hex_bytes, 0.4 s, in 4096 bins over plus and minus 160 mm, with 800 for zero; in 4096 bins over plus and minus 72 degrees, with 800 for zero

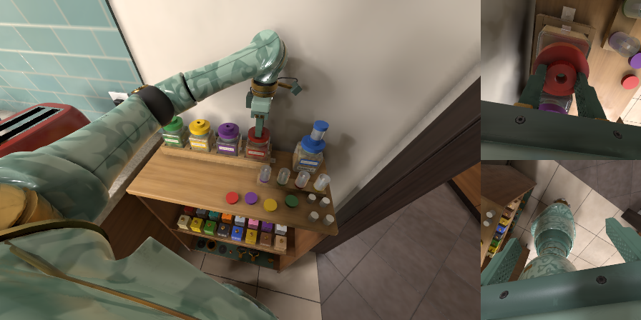R 404 140 -38, 1 100 0, 55 -1 -83, 110. L 62 320 424, 0 100 0, -22 0 -98, 37. Base. Head 27 48. Camera 463, 0 74 67, 100 0 0

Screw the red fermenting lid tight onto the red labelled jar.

800800800800800800000800800800800801820B8B800800800800800
